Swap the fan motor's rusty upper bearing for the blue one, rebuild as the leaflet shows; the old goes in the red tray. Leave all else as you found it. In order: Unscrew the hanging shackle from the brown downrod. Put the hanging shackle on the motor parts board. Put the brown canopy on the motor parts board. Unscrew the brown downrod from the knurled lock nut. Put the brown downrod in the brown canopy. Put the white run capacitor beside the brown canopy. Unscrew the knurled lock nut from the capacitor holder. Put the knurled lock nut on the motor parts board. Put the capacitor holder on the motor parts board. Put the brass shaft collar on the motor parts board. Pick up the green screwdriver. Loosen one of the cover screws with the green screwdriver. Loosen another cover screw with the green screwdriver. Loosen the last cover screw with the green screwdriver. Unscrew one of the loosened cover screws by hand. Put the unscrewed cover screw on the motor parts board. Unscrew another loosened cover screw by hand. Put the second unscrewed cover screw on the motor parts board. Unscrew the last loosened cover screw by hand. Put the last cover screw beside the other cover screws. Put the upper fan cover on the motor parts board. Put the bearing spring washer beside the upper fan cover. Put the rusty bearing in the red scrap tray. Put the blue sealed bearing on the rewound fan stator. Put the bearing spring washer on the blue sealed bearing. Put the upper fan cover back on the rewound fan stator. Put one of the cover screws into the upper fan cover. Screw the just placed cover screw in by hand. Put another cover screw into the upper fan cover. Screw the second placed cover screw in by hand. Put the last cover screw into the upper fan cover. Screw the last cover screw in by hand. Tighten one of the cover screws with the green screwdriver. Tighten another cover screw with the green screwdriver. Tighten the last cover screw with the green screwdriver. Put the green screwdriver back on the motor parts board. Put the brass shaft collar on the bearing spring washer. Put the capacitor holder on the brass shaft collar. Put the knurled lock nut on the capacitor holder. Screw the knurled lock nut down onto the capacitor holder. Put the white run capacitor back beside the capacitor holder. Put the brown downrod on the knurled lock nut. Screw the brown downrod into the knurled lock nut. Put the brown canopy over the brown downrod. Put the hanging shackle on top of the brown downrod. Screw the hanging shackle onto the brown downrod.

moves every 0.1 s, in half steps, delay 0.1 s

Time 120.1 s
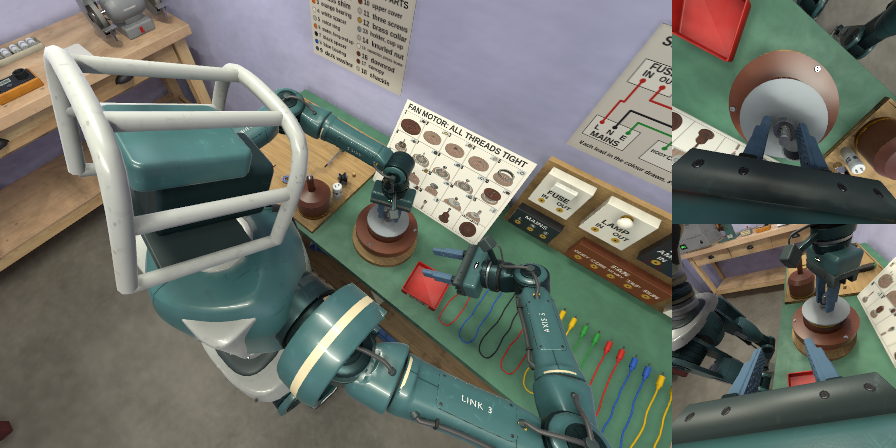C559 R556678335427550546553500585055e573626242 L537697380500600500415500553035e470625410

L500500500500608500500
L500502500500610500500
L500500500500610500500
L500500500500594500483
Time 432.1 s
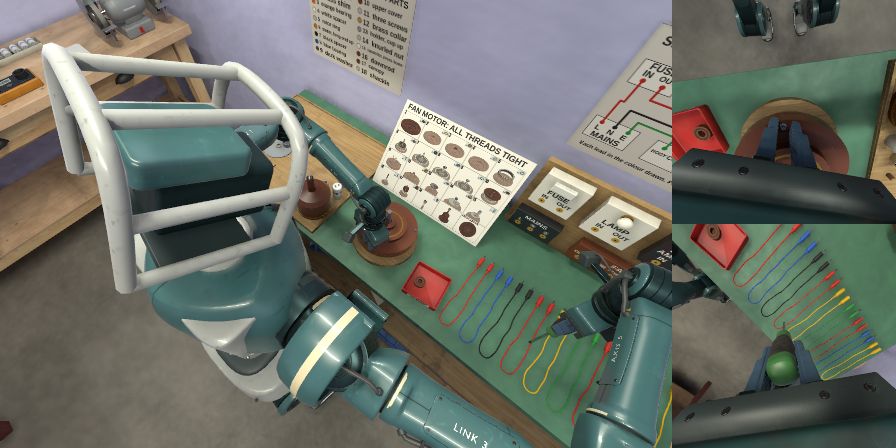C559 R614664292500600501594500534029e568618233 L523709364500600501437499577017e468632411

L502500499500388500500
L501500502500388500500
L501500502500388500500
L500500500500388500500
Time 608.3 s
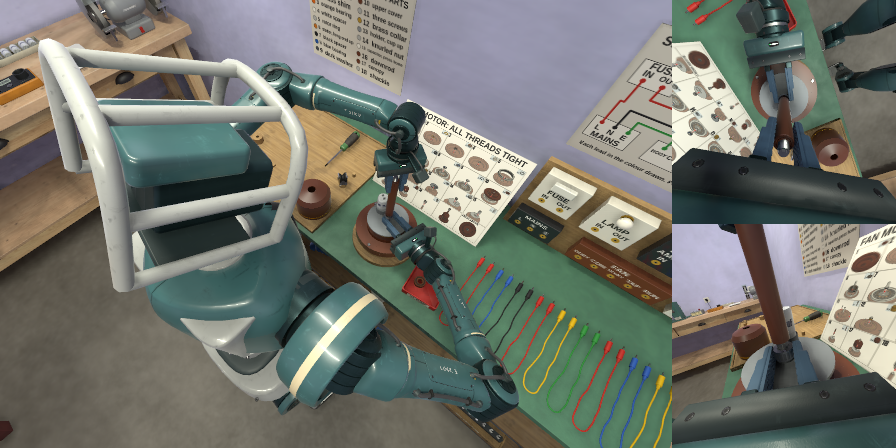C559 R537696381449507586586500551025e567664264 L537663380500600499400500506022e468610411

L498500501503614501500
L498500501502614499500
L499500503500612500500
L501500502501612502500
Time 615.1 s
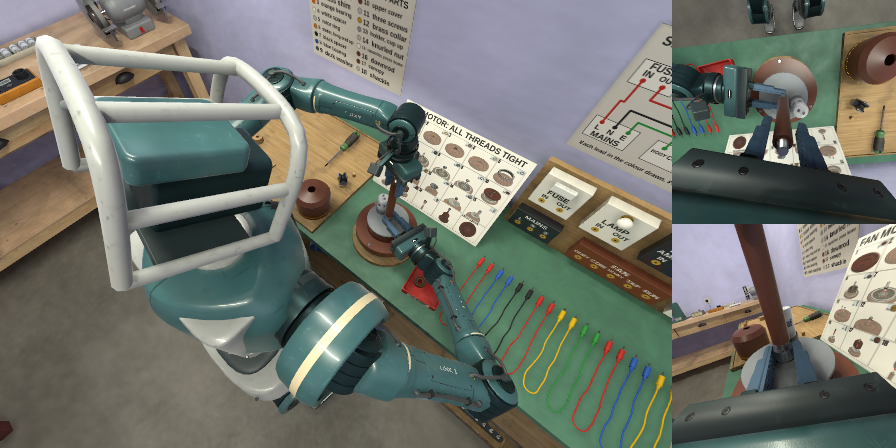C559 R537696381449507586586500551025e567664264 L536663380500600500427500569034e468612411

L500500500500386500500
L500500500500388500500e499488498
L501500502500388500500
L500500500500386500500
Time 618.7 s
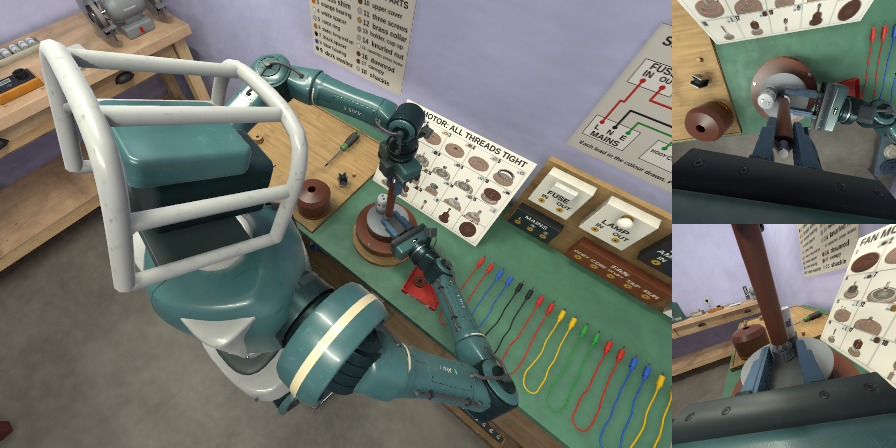C559 R537696381449507586586500551034e567665264 L536664380501600500524500403022e467605410

L498500501501612502500e503508501
L498500501501612502500
L498500501501612502500
L498500501501612502500
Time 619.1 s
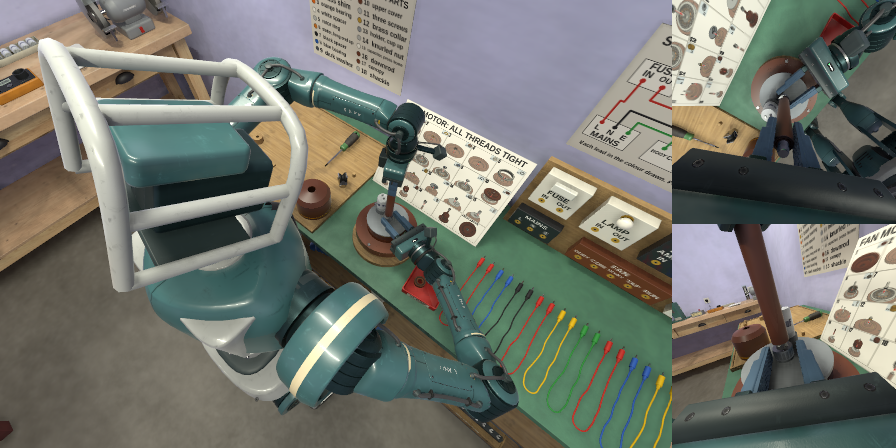C559 R537696381449507586586500551034e567664264 L536664380501600500445500417022e467607411

L500500500501612502500
L500500500501612502500
L498500501501614502500
L498500501500612500500
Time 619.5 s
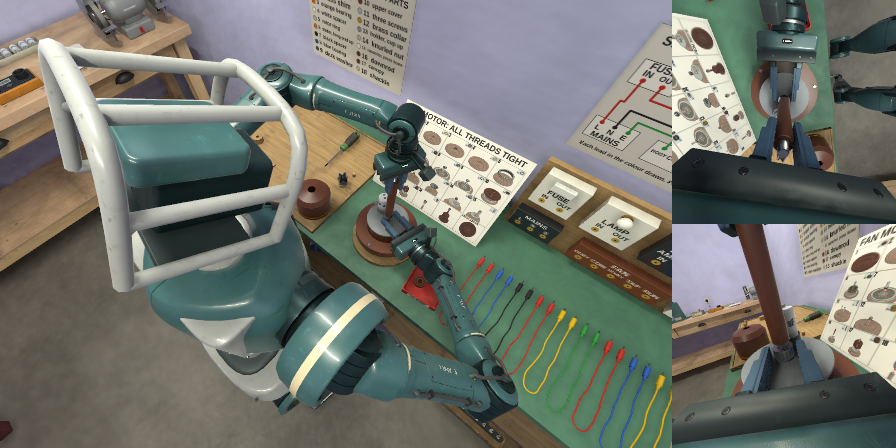C559 R537696381449507586586500551034e567664264 L536664380500600500401500485022e468610411

L498500501500610500500
L500500500501598502500
L500500500501584502500
L500500500501562502500
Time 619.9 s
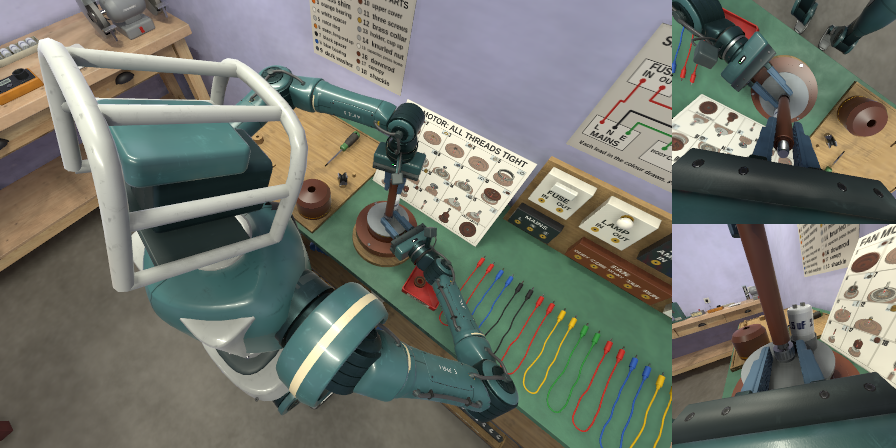C559 R537696381449507586586500551034e567664264 L536664380501600500416501554022e468612411

L498500501501542502500
L498500501501520502500
hold
L500500500501502502500
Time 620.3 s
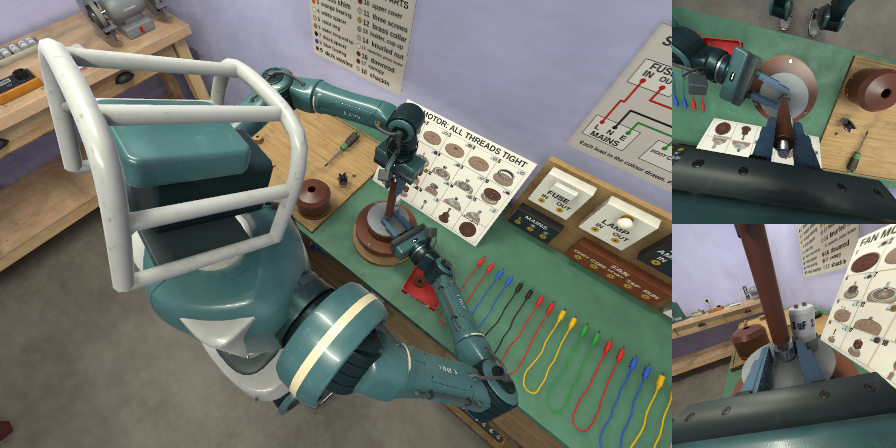C559 R537696381449507586586500551034e567664264 L536664380501600500428501569022e467612412

hold
hold
R500500500500500500481
hold
hold
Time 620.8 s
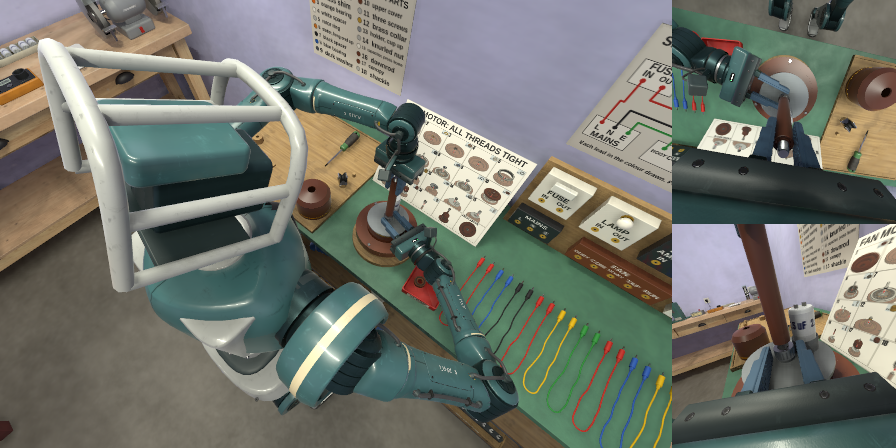C559 R537696381449507586586500551026e567664264 L536664380501600500428501570022e468612411

L498500501
hold
hold
L498500501501502502500
L500500500501514502500
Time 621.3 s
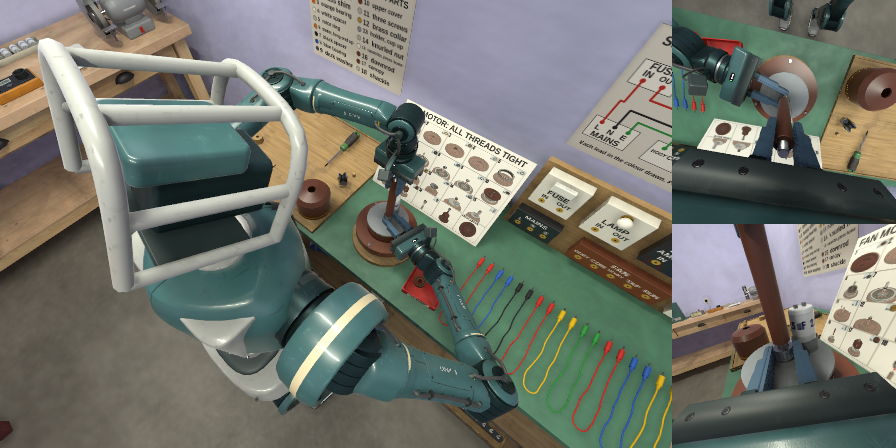C559 R537696381449507586586500551025e567664264 L536664380501600500429501571022e467612411

R500500500500500500500 L500500500501526502500
L498500501501532502500
L498500501501532502500
L498500501501522502500
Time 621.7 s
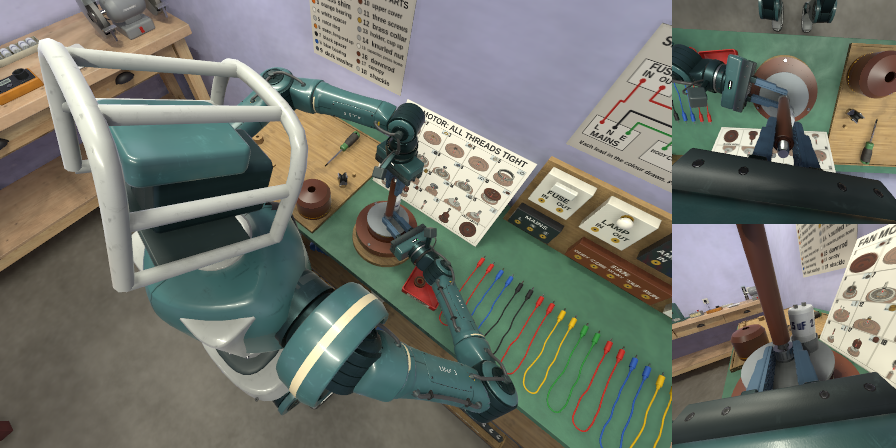C559 R537696381450507586587500550025e567665264 L536664380501600500445501584022e467613412

hold
hold
R500500500500498500515 L500500500501502502514
L500500500501502502513
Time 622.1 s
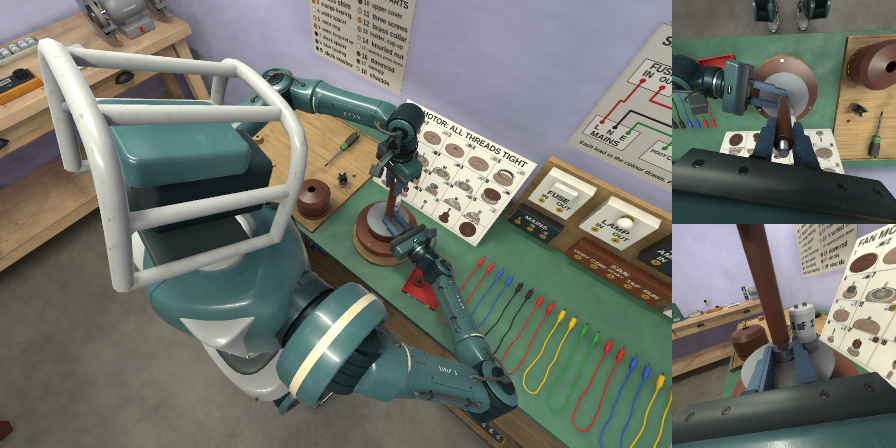C559 R537696381449507586586500551035e567665264 L536664380501600500447500585027e468613412

hold
hold
R500500500 L500498500
R506498490 L500482500
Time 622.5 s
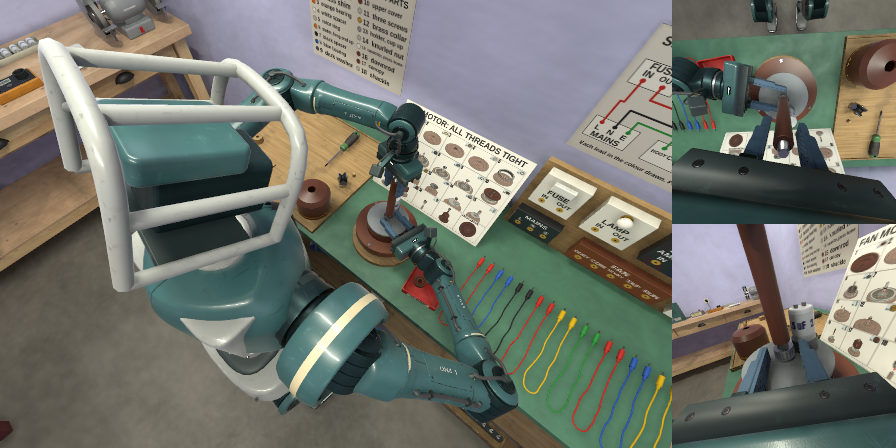C559 R537696381449507586586500551040e567664264 L536664380500600500447500585035e468613411

R515498476 L500464500
R525496457 L500444500e499466494
R532496445 L497434499500498500540e496460493
R528496451 L487452500499494503540
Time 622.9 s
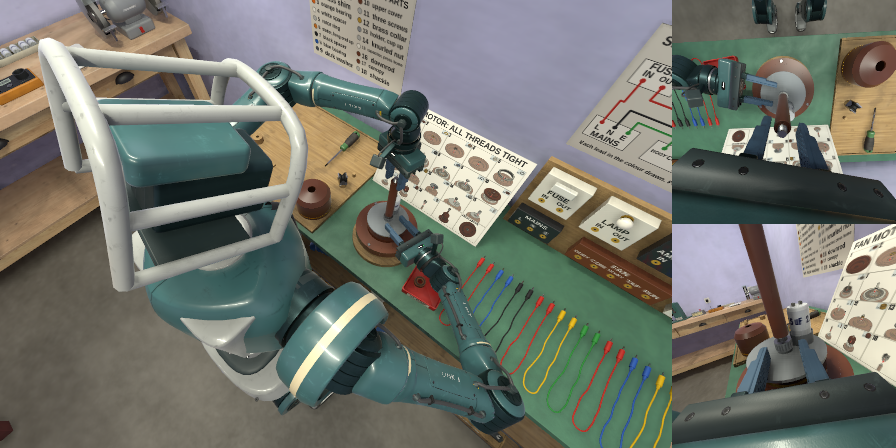C559 R543696371449507586586500551040e568661257 L536651380500600500447500585039e467607410

R520496465499500498500 L469478505496490505540
R507496478495496496500 L439494514493480508540
R499494485492494493500 L413498519490470512540
R492490481486490487500 L399500519489466513540
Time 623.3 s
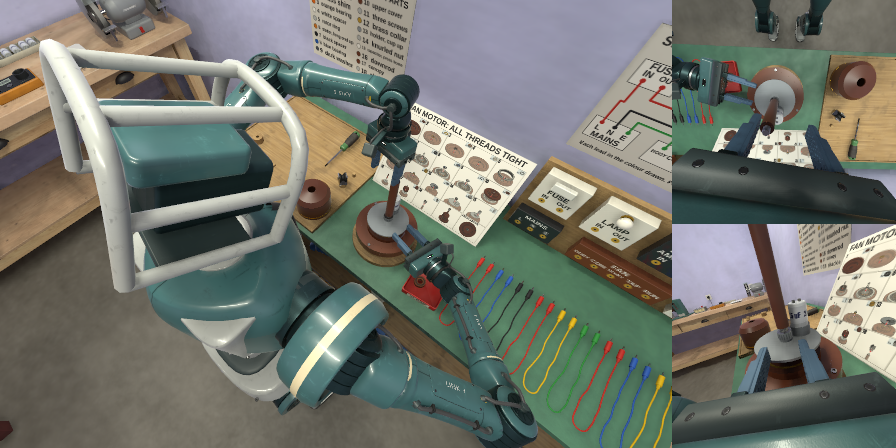C559 R544694366447513584585499553040e569657252 L521650383494600494433500574075e459606416

R492488472480486479500 L396500521487464514539
R492486468477484478500 L399500527487462514500
R493484465477482478500 L403500535484462513500
R493484465476482476500 L409500546483462511500e399512531
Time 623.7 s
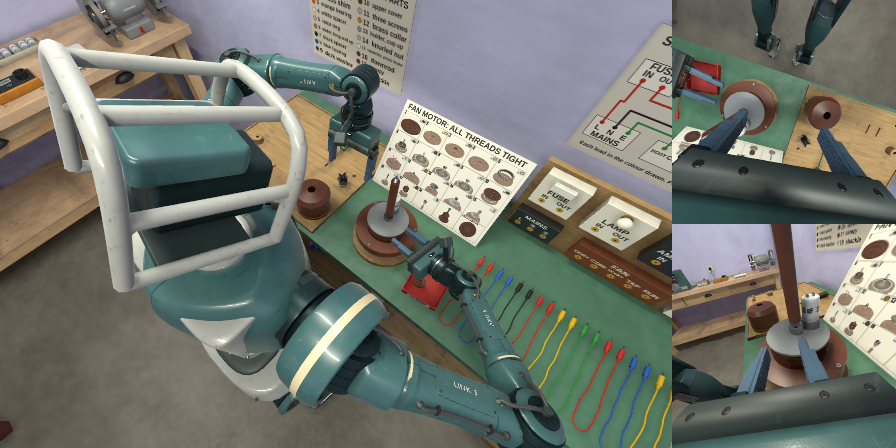C559 R542691359442535573577495564040e573644250 L500650390489598481415501553110e440609425

R493484465476482476500 L412500556483462511500e395514524
R493484465477482478500 L415500557482464509500e393518516
R493486465477484478500 L419502557483464507500e397520507
R493484465476484476500 L425510555483462507500e401524501
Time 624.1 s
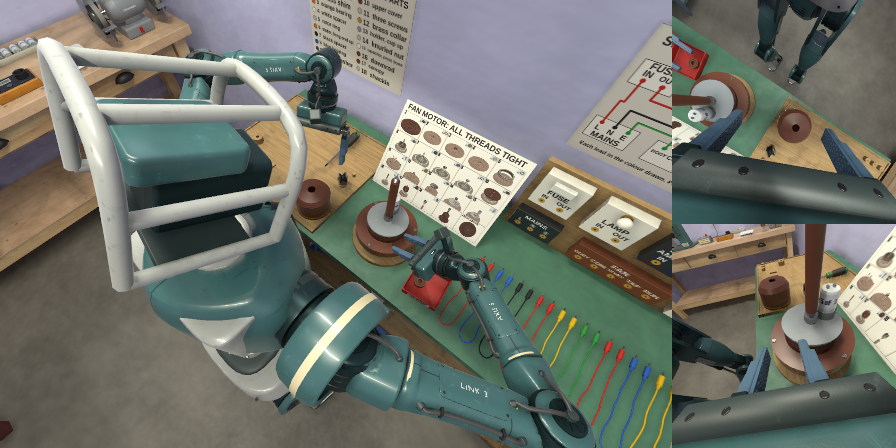C559 R541688353441554560569494572040e575633249 L484650400491594468405501531110e417612429

R495484464476482476500 L437526552483464507500e411526495
R496484463474482477500 L455554547482464505500
R495484464475484479500 L472576542483464502500
R491484471477486478500e507470512 L480588540482464500500
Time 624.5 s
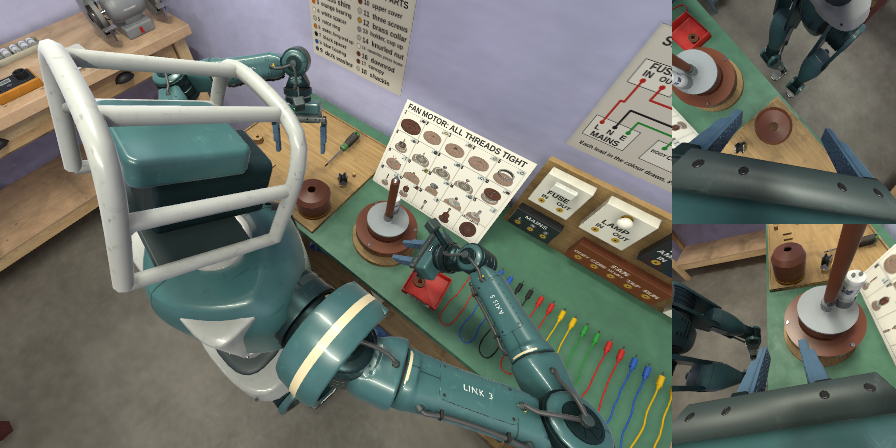C559 R540685345446573542559497581040e576627249 L474660411499589454400501504110e400619428

R481488481480488479500 L482590539482464500500
R458496506483494482500 L482590539483464498500
R435504532486500487500 L482592539483462498500
R420508549489506488500 L483592541484462495500
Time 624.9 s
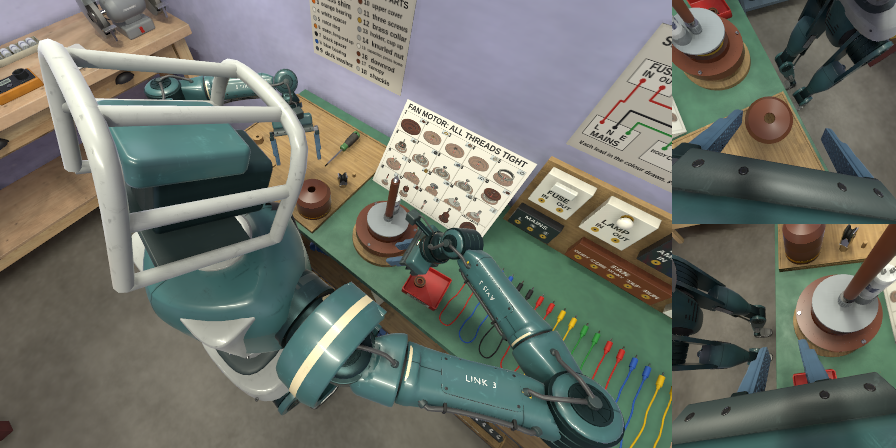C559 R531684346455584530555500584040e579622260 L470680419514582444403500477110e392627425

R415510554492508489500 L485590540484464495500
R414508555492508489500e501480631 L485588540485464492500
R412508556492510489500e488480640 L485586540486464491500
R411510559492510489500e474484643 L488566533490472494500
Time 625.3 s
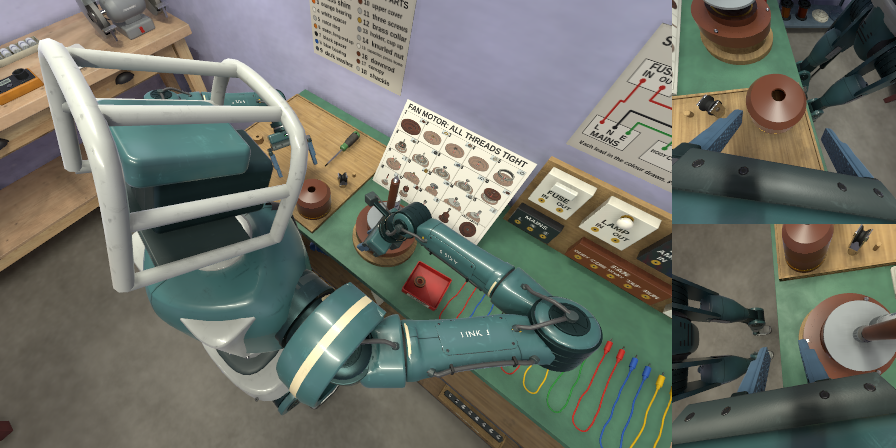C559 R513686358464590526559500580040e579619287 L467699428534573441413501451110e388634423

R414510555493510490500e462488633 L493542522494482497500
R415508554493510490500e449490629 L498520510
R418510555493508490540e440496618
R432516556498510496540 L500500500500500500500e501492502
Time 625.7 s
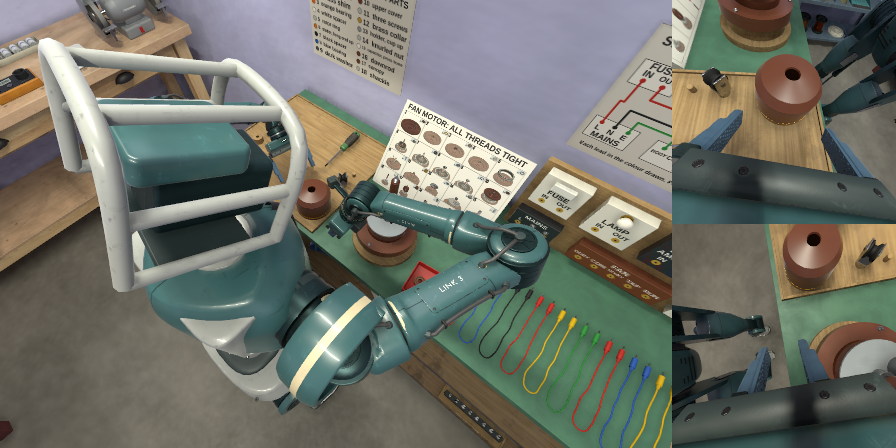C559 R494688369473594522565500576044e568617316 L466705431540571441417501445110e388636422

R454524554506514503540 Le504492503
R480532551516516512540
R498538548521516518540
R507540551526518523538
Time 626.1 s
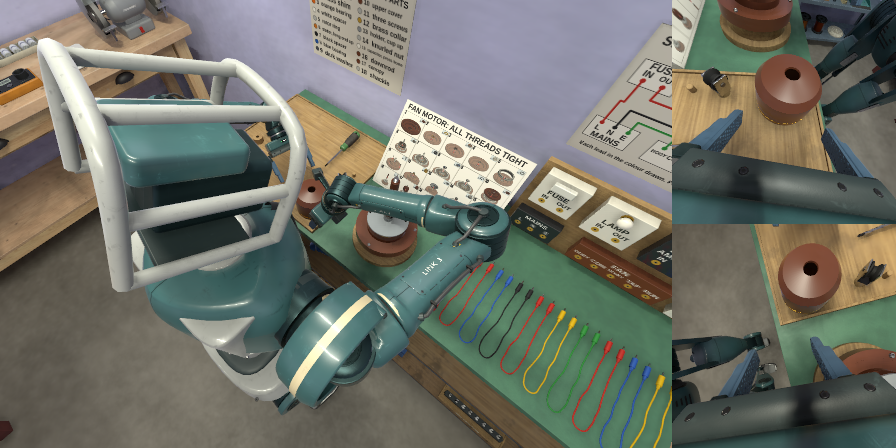C559 R488694381470589533573499569080e564624322 L466705431540571441417501445110e389635423

R509540552527518522500 L500500500
R508540550525518521500
R509538547525516521500
R508530536520514517500
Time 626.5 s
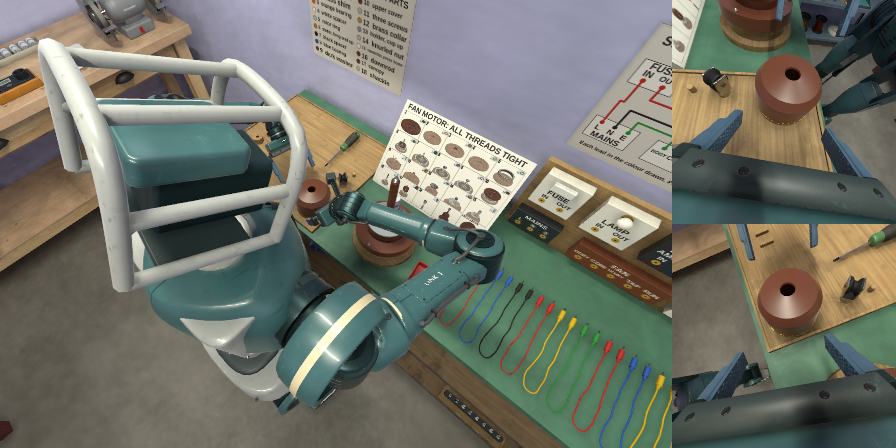C559 R489702392462576553581500559109e566640317 L466705431540571441417501445110e389635423

R506520524513510511500
R506508511
R504504503
hold
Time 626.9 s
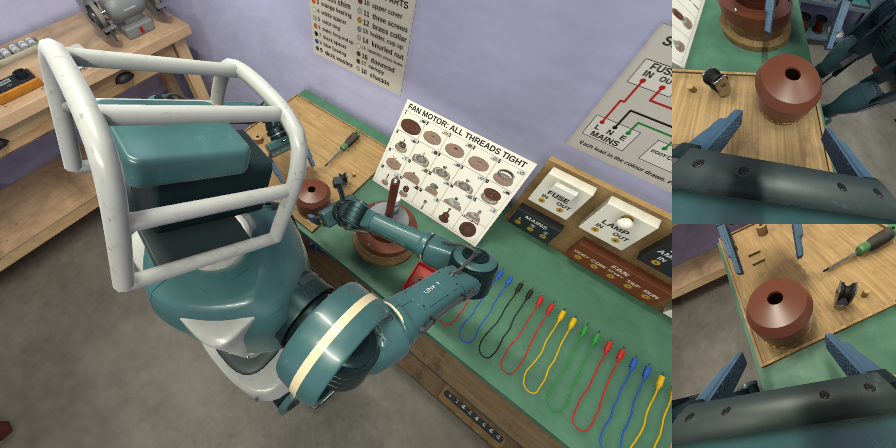C559 R490705395461571559583500555109e565646314 L466705431540571441417501445110e389635423

hold
R500500500
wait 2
R492512511 L508512489
R484526522 L515526476
R478542535 L522542465
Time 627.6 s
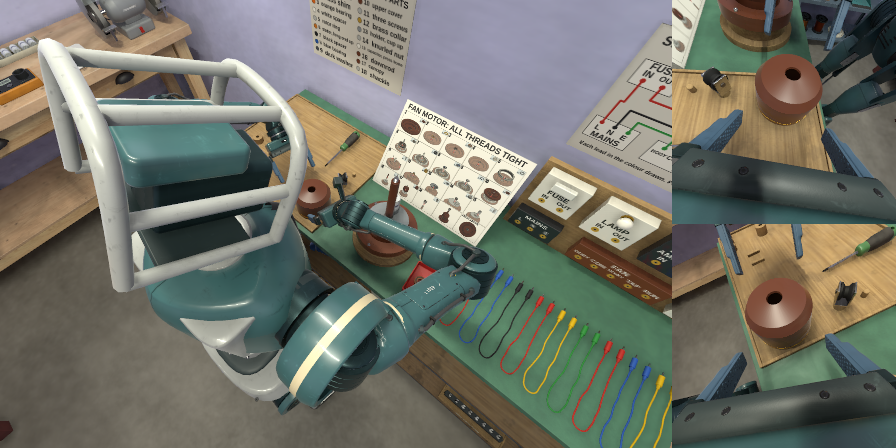C559 R489707397461571559583500555109e563648316 L467706429540571441417501444110e390636423

R475548538 L527548461
R479536529e470520525 L520538469
R489520517e482510514 L511520483
Re494504506
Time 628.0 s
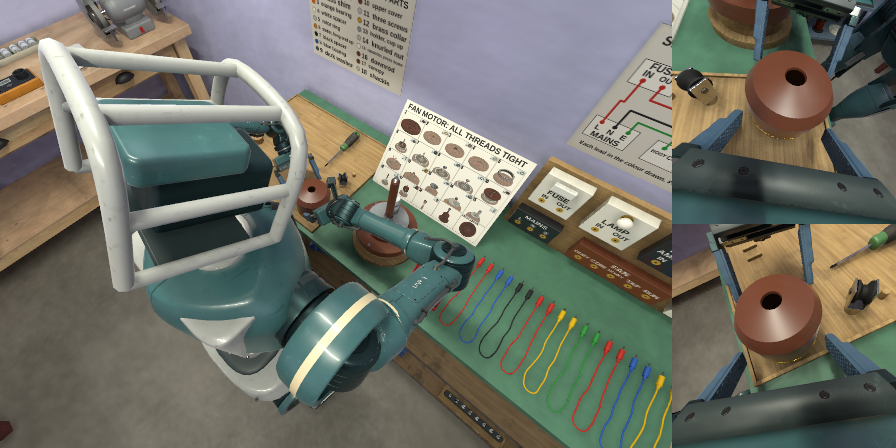C559 R484715404460571559583501555109e557653321 L472715422540571441417501445110e392640423

L501502497
R500500500 L500500500
R500500500502500499496 L500500500500500500496
hold
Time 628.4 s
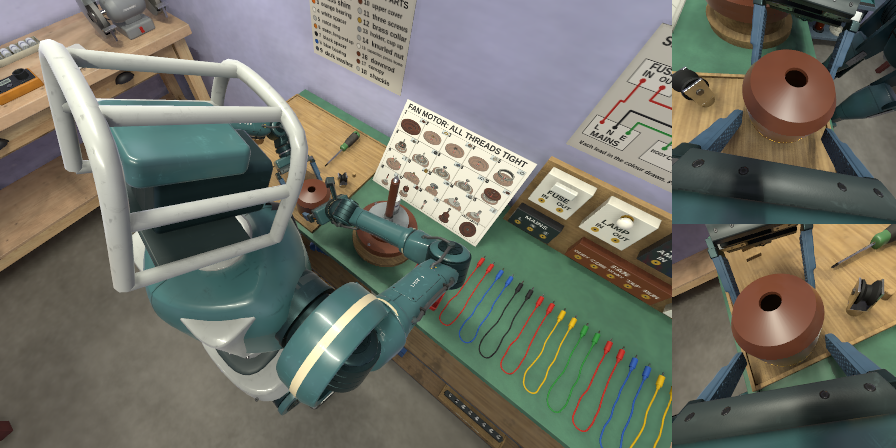C559 R484716404461571559583500555109e557653321 L472715422540571441417501445110e392640423

R500500500500500500496
L500500500500500500496
R500500500500500500496
L500500500500500500496
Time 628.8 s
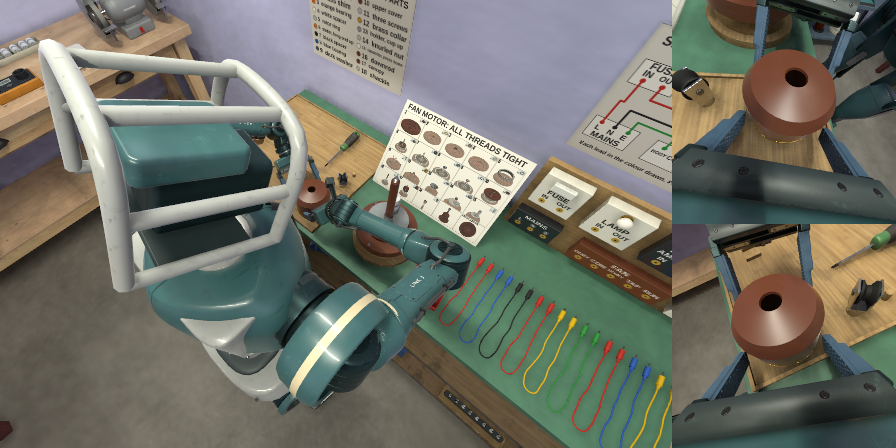C559 R484716404461571559583500555098e557653321 L472715422540571441417501445102e392640423

R500500500500500500496
L500500500500500500496
R500500500500500500496
L500500500500500500496
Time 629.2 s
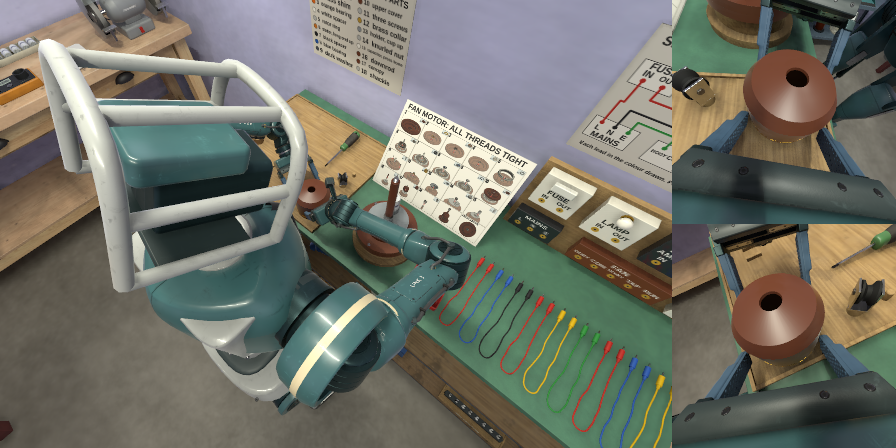C559 R484716404461571559583500555093e557653321 L472715422540571442417501444095e392640423

R501500502500500500496
hold
R499500503501500502496 L503500496499500498496
hold
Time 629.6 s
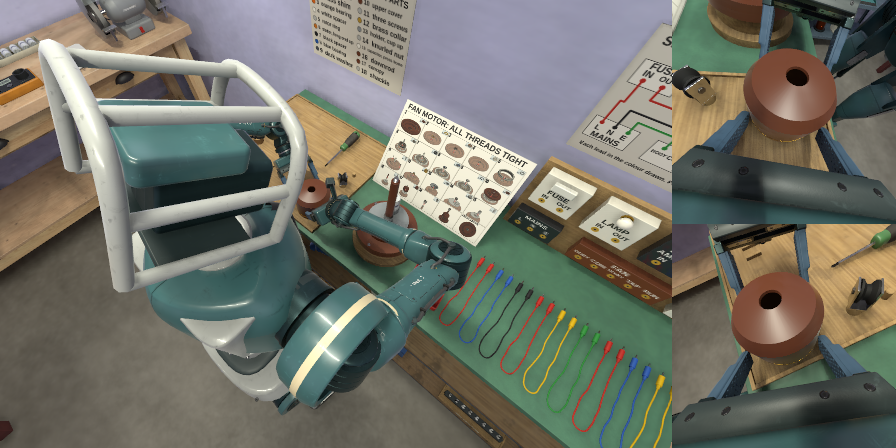C559 R484716403461571559583500556090e557653321 L472715422540571442417501444092e392640423

R497500504500502500506 L502498495500500500506
hold
hold
R498500505503500501506 L503500494497502499500
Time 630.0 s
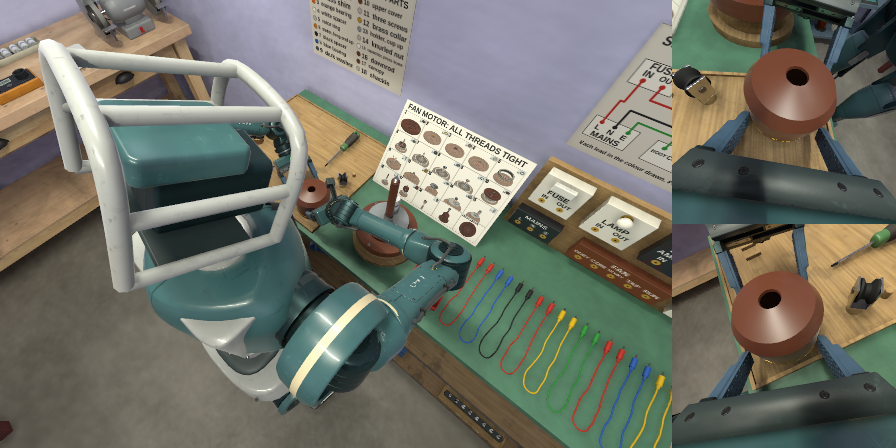C559 R484716403461571559583501555089e557653321 L472715423540571443417501444091e392640423

hold
L503500494
hold
R499498503500500500500
R499490503 L503492494
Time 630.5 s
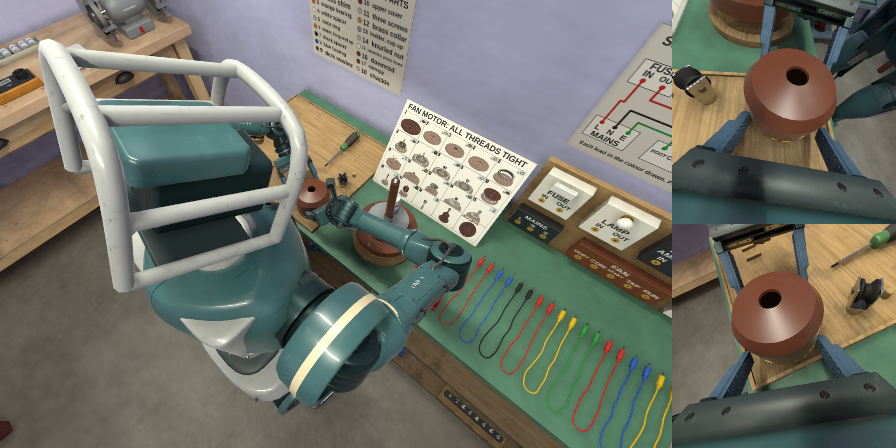C559 R485716403461571559583501555089e557653321 L472715423540571442417501444091e392640423

R497478504 L503478494
R498452505e508470507 L502452495
R497428504e515452508 L503430494497502499506
R498408505e516442509 L503410494
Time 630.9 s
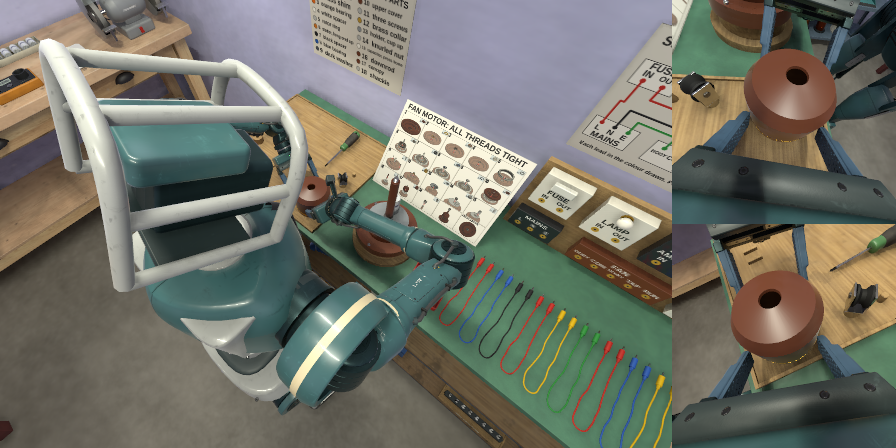C559 R485707403461571559583500555088e559647322 L472706423540571442417501444091e389636423

R499394503e519434506 L507396492
R510390497503500501506e523428497 L515394485
R519394492 L525396480
R528396489 L535396477
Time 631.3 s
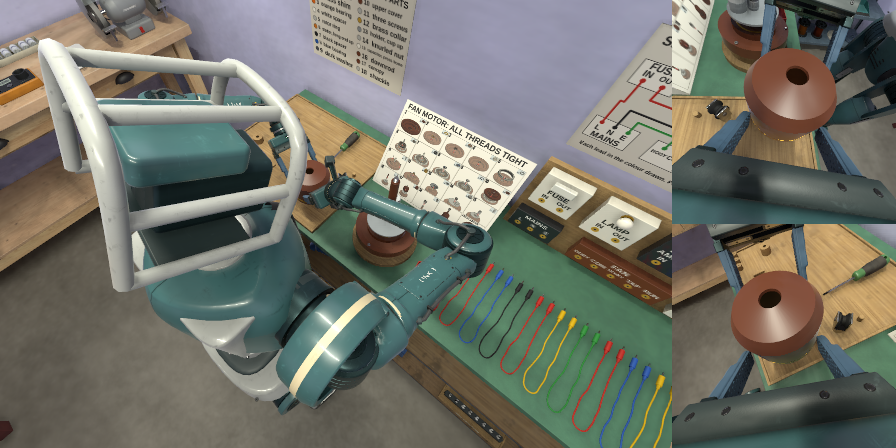C559 R487685402461571559584500555088e564632321 L474684421540571442417501444090e385630422

R534396487 L541398474
R535396484e526428464 L541398471e520470512
R536398483 L542400469e524470512
R538402482501498502500 L546404467499500498506
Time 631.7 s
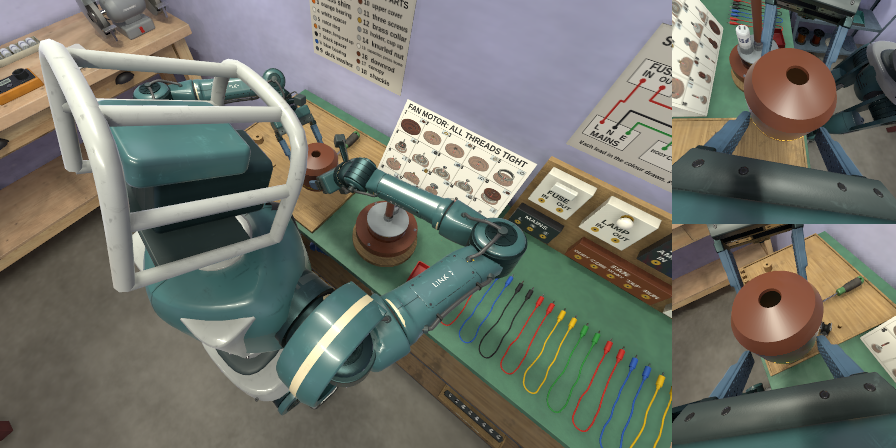C559 R494666398461571559583500555087e570617313 L481665418540571442417501444090e389624424

R543412479501496502500 L549412465499498498500
R555426475501492502500 L560426459499494498500
R568440471501488502500 L570440452499490498500
R573448468501486502500 L575450449499488498500
